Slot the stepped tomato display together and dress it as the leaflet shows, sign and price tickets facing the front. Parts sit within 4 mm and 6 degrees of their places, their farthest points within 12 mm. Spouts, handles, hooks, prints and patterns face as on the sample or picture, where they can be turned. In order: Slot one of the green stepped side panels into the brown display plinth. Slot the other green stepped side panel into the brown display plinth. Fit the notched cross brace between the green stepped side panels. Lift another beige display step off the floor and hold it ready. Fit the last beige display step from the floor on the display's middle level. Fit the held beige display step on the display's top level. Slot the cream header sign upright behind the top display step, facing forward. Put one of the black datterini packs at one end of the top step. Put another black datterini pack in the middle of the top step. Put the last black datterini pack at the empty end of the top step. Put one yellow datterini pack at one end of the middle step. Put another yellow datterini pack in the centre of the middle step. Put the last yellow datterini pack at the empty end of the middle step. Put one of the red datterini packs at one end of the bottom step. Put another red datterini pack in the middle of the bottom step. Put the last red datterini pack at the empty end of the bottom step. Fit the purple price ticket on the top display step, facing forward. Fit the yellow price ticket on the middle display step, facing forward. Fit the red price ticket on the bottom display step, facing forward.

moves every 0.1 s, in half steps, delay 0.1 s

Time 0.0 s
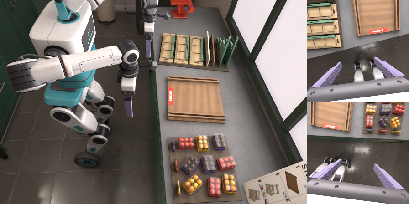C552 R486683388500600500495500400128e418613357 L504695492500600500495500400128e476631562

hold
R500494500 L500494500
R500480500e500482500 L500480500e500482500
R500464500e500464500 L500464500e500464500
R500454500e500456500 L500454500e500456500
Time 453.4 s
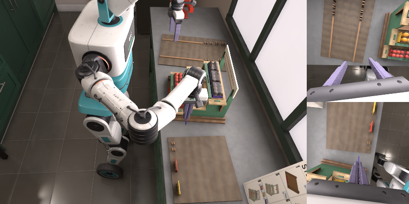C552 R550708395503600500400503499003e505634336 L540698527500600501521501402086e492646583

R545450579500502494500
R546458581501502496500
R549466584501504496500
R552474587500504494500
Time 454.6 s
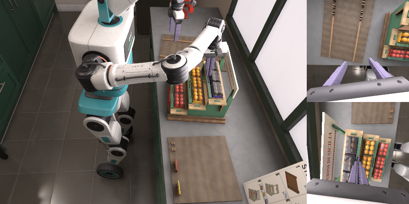C552 R579695446513599499401513505003e526630386 L540699528500600501521501402086e492646583

hold
hold
hold
hold
hold
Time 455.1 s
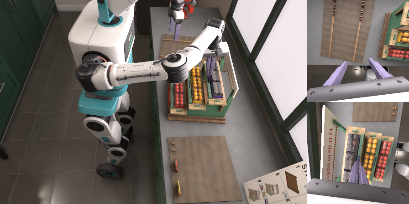C552 R580696446514599499401514505003e526631386 L540699528500600500521500402086e492646583

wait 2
R500500500496502499500
R499502502492502500500
R499504502488500501500
R501504502487500499500
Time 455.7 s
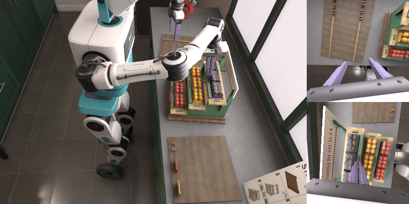C552 R580696447513599494401513505003e526630390 L540699528500600500521500402086e492646583

R501504502489502499500
R500506500
R500506500498500501500
R501506502
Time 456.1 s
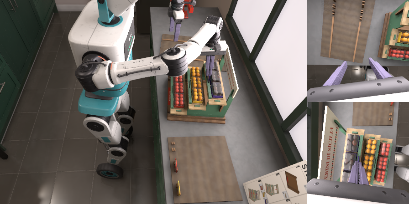C552 R580697447513598489401514505003e526630394 L540699528500600500521500402086e492646583

R499504502502500499500
R499502502506500498500
R500504500510498499500
R501506498515498502500
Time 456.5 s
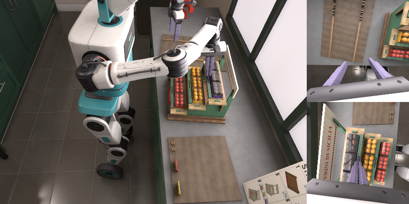C552 R580698447514599493401515505003e527631391 L540698527500600500521500402086e492646583

R501510498512500505500
R499512498507500509500
R500510500504500507500
R500508500502500506500
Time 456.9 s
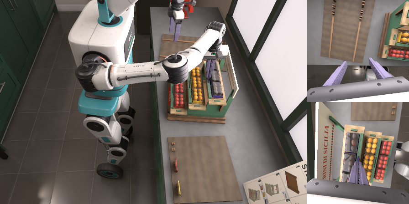C552 R580700447509600499401509506003e527633388 L540699528500600500521500402086e492646583

R499504498
hold
hold
R500502500500500500510
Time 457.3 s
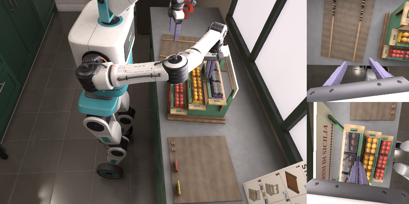C552 R580701447508600500400508506003e527634388 L540699528500600500521500402086e492646583

R500502500500500500506
hold
hold
hold
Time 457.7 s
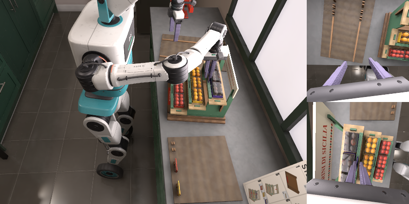C552 R580701447508600500400508506007e527634388 L540698528500600500521500402086e492646583

hold
R500498500
hold
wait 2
R500488500
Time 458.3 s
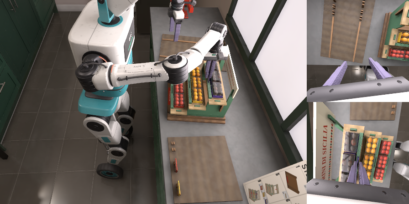C552 R580701447508600500400508506007e527634388 L540699528500600500521500402086e492646583

R499474498
R497456490
R494446479
R486452458501498502500
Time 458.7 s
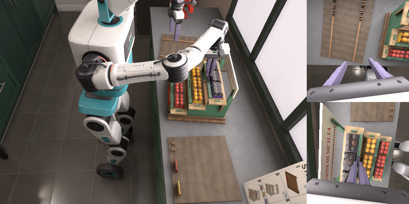C552 R580693445508600500401508506007e526630387 L540699528500600500521500402086e492646583

R480464435499498502500
R472482416499498502500e481480416
R469498405501498502513
R467512399501498502500
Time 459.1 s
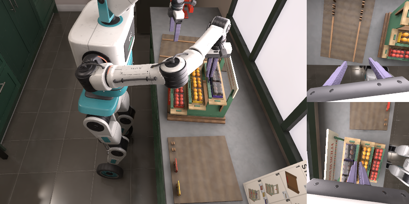C552 R575687430508600500400508504007e522626368 L540698528500600500521500402086e492646583

R467520399499498504500
R469528403499498504500
R469534405499496502500
R469538403499496502500
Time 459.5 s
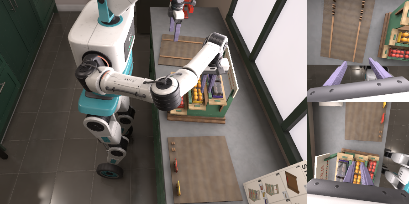C552 R568692408506600500400506502020e513630348 L540699528500600500521500402086e492646583

R469538403499498504500
R469538405
R469536405499498502500e441520438
R469536405499496502500e441516446
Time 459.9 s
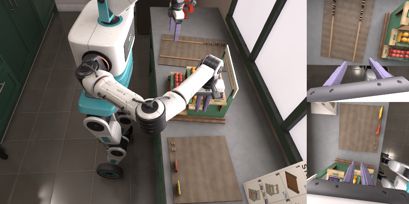C552 R561700386505600500400505500020e501635333 L540699528500600500521500402086e492646583

R469538405e438520449
R469538405501498502500e437524453
R469538405501498502500e439520461
R469538405499498502500
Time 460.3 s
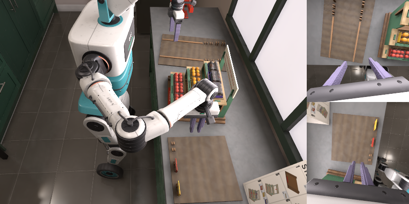C552 R554709365503600501400503498020e487640322 L540698527500600500521500402086e492646583

R469536405499498502500
R469538405499498502500
R469538405499498502500
R469538405499498502500
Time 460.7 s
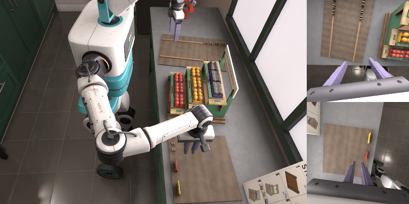C552 R547717344502600500400502496020e474644316 L540698527500600500521500402086e492646583

R472538406501498502500
R474534416501498502500
R476528430498498501500
R485520452
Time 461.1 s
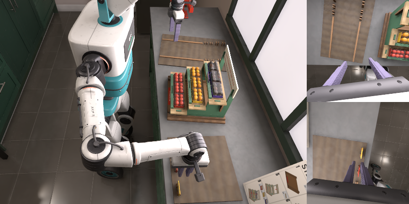C552 R540725324500600501400500495020e466647314 L540698527500600500521500402086e492646583

R492512471
R497504488
hold
R500500500
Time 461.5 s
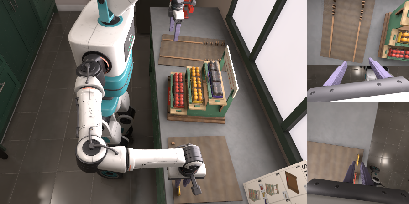C552 R539728319500600500400500494020e464648314 L540699528500600500521500402086e492646583

hold
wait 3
R500508500
R500518500
R500530500
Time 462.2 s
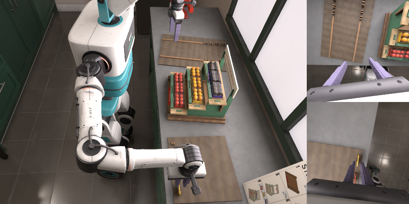C552 R538729319500600500400500494020e465648314 L540699528500600500521500402086e492646583

R500538500
R501538502
R501532502
R500520500
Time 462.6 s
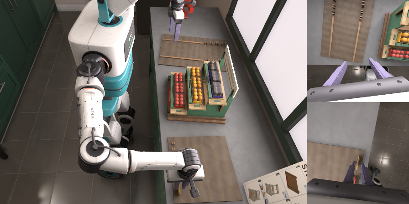C552 R539737319500600500400500494020e466650314 L540698527500600500521500402086e492646583

R500510500e502496499
Re500494500
R500500500
hold
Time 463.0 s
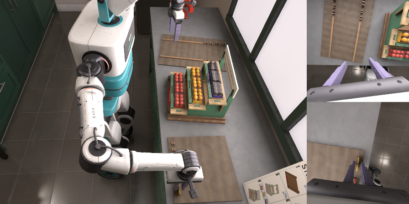C552 R538739319500600500400500494020e467649314 L540699528500600500521500402086e492646583

R500500500500500500497
hold
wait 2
R500500500500500500497
hold
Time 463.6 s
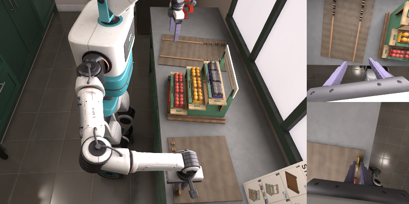C552 R539739319500600500400500494014e466649314 L540699528500600500521500402086e492646583

R500500500500500500497
hold
R500500500500500500497
hold
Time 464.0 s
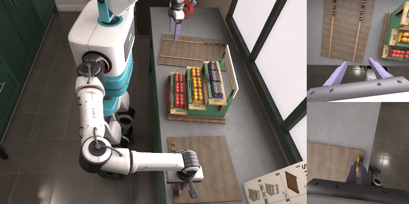C552 R539739319500600500400500494006e466649314 L540699528500600500521500402086e492646583

R500500500500500500497
hold
hold
hold
R500492500
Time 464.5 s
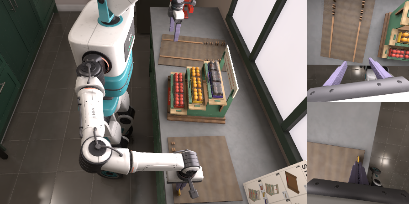C552 R539739319500600500400500494003e466649314 L540699528500600500521500402086e492646583

R500482500500500500507
R501464504
R501448510
R503436526
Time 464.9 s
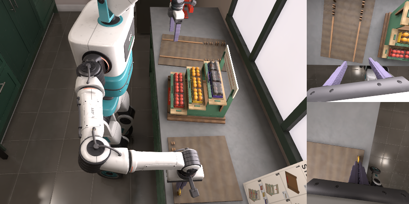C552 R539733319501600500400501494003e465648314 L540698527500600500521500402086e492646583

R507432546502500499500
R511440570501502498500
R514452587
R514462596499502498500e531484508
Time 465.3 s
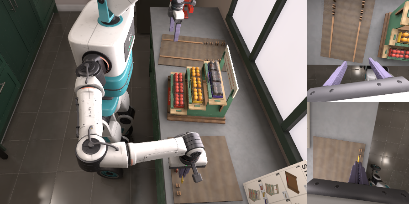C552 R540719332502600500400502495003e467645315 L540698527500600501521500402086e492646583

R516468600499504498500e538480510
R514472602501504498500e546482514
R515472604501502498500
R517472603501502496500
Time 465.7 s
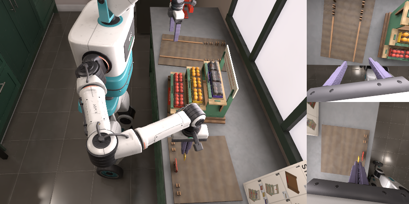C552 R544712354504600499400504498003e477641318 L540699528500600501521500402086e492647583

R517472603
R515474604501502498500
R515474604501502498500
R516472601501502496500e565474546
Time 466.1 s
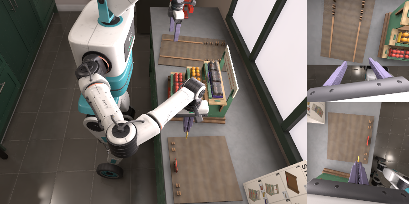C552 R547706377506600499400506499003e492638326 L540698528500600501521501402086e492647583

R516472601501504496500e562468551
R515472604
R517474603503502497500
R516476601503502495500
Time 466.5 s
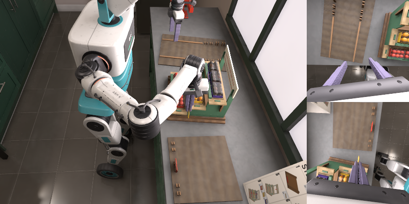C552 R551700400508600499400509501003e507632339 L540698528500600501521501402086e492646583

R515476604501502496500
R515482604501502498500
R517488603501502496500
R516498601501502496500e539486587
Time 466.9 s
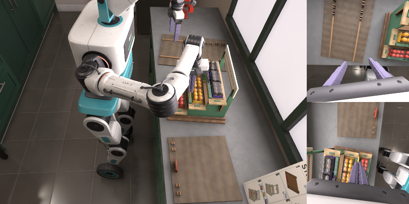C552 R554695423511599499401511503003e518628357 L540699528500600501521501402086e492646583

R516508600501502496500
R514526585501502498500
R510542566501502498500
R508548542
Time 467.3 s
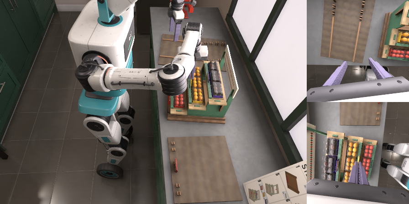C552 R557699443513599498401513505003e525629375 L540699528500600501521501402086e492646583

R504548522501500498500
R500536508
R501520502
R500508500
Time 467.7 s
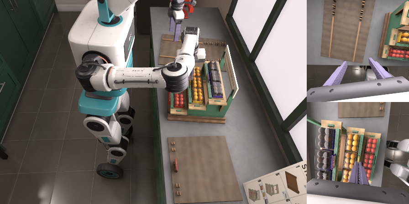C552 R558708448514599499401514505003e526633377 L540699528500600501521500402086e492646583

hold
hold
hold
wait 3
R500500500504500499500
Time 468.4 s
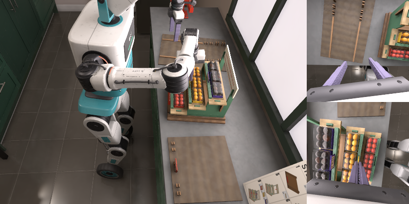C552 R558708448514599499401514505003e526633377 L540699528500600500521500402086e492646583

R500502500508500500500
R499502498513500501500
R499502498512500499500
R499504498510500499500
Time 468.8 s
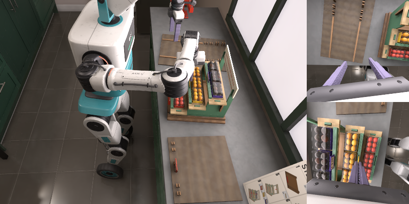C552 R558709448515599507401514507003e525635372 L540698527500600500521500402086e492646583

R500508500
R500508500
R499506498
R499504496498500501500
